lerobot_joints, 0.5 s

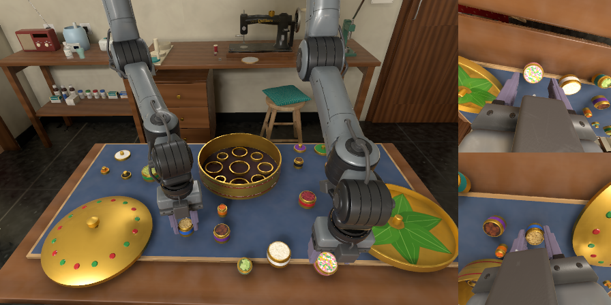R joints 0 -1 -28 78 3 -78 11, 377 -67 56, 0 0 -100, 25 -97 0, 36. L joints 14 1 2 64 -5 -88 3, 460 257 70, -18 0 -98, 0 -100 0, 62. Torso joints 622. Base. Camera 793 72 596, -80 -5 -60, -4 100 -3
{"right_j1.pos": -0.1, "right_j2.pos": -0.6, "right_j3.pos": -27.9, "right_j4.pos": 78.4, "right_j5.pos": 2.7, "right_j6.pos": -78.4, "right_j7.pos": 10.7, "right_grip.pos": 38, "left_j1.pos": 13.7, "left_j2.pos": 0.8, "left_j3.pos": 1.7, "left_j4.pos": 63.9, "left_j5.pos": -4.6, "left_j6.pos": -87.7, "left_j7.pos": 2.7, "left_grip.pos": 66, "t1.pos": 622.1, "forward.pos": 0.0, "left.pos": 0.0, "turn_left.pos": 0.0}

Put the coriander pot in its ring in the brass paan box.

{"right_j1.pos": -3.7, "right_j2.pos": 2.7, "right_j3.pos": -45.6, "right_j4.pos": 90.5, "right_j5.pos": 10.7, "right_j6.pos": -85.8, "right_j7.pos": 20.2, "right_grip.pos": 0, "left_j1.pos": 13.8, "left_j2.pos": 0.8, "left_j3.pos": 1.7, "left_j4.pos": 63.9, "left_j5.pos": -4.6, "left_j6.pos": -87.7, "left_j7.pos": 2.7, "left_grip.pos": 66, "t1.pos": 622.1, "forward.pos": -0.1, "left.pos": 0.1, "turn_left.pos": 0.0}
